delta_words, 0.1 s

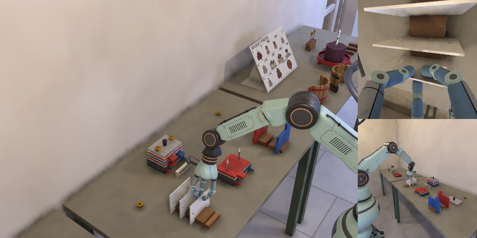R 60 1160 1134, -21 94 -27, 90 30 33, 14, tips 0 -14 147, 13 8 147, -14 8 147. Base. Camera 1269, -1 57 82, 100 2 0

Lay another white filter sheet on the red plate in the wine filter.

R right 0 close 10t500505500i495497500m505497500 B500500500
